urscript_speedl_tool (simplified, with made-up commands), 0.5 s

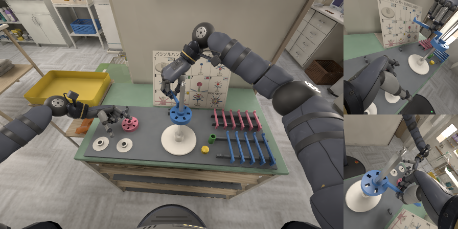R 5 381 412, -4 100 0, -90 -4 -43, 3, tips 15 38 124, 23 56 125, 6 56 125, -10 43 56, -22 42 51. L -209 484 335, 66 60 -44, -43 -17 -89, 67, tips 15 10 124, 15 -101 125, 7 -44 74, -10 -40 66, -22 -39 59. Base. Head 0 51. Camera 628, 0 78 63, 100 0 0

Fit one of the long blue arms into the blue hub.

right: speedl(in_tool([0.000, -0.002, 0.010, 0.00, 0.00, 0.00]), a=5)
right: rq_move(255)
right: set_thumb([0.000, 0.000, 0.000])
right: set_index([0.000, 0.000, 0.000])
right: set_middle([0.000, 0.000, 0.000])
right: set_ring([0.000, 0.000, 0.000])
right: set_little([0.000, 0.000, 0.000])
left: speedl(in_tool([0.000, 0.000, 0.000, 0.00, 0.00, 0.00]), a=5)
left: rq_move(76)
left: set_thumb([0.000, 0.000, 0.000])
left: set_index([0.000, 0.000, 0.000])
left: set_middle([0.000, 0.000, 0.000])
left: set_ring([0.000, 0.000, 0.000])
left: set_little([0.000, 0.000, 0.000])
set_base([0.000, 0.000, 0.000])
set_head([0.00, 0.00])
